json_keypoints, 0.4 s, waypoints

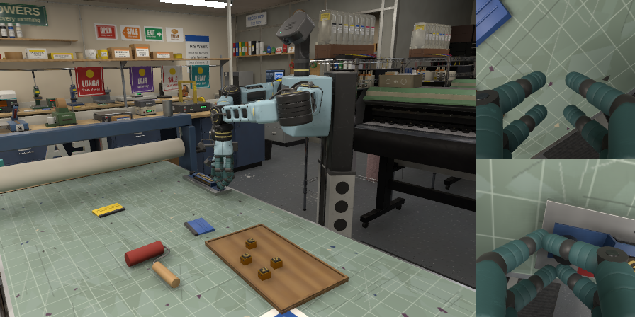R 387 83 37, 0 0 -100, 75 -67 0, 0, tips 19 -13 132, 19 -4 123, -19 7 131, -19 -6 128. L 367 280 138, 0 0 -100, -11 -99 0, 17, tips 18 16 131, 19 -17 131, -19 -16 131, -19 16 131. Base. Camera 318 1440 514, 0 -97 -26, -100 1 -3
{"right": {"points": [387.5, 82.8, 157.3, 380.0, 89.7, 37.3, 395.0, 76.4, 37.3], "thumb": [19.0, -13.1, 132.1], "index": [18.6, -4.1, 123.2], "middle": [-18.6, 7.1, 131.0], "ring": [-18.6, -6.4, 128.1]}, "left": {"points": [367.5, 280.0, 258.3, 365.5, 261.5, 138.3, 369.3, 297.9, 138.3], "thumb": [18.4, 16.4, 131.2], "index": [18.6, -16.5, 131.1], "middle": [-18.6, -16.2, 131.1], "ring": [-18.6, 16.1, 130.9]}, "base": [0.0, 0.0, 0.000]}

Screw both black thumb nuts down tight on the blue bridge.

{"right": {"points": [390.9, 79.4, 156.8, 380.5, 88.4, 36.8, 401.7, 70.3, 36.8], "thumb": [19.0, -14.4, 131.6], "index": [18.6, 14.4, 128.9], "middle": [-18.6, 9.1, 131.5], "ring": [-18.6, -9.9, 128.9]}, "left": {"points": [368.0, 279.1, 258.2, 365.9, 260.8, 138.3, 369.8, 297.5, 138.2], "thumb": [18.5, 16.7, 130.9], "index": [18.6, -16.7, 131.6], "middle": [-18.6, -16.9, 130.6], "ring": [-18.6, 15.6, 130.5]}, "base": [0.1, -0.1, 0.000]}
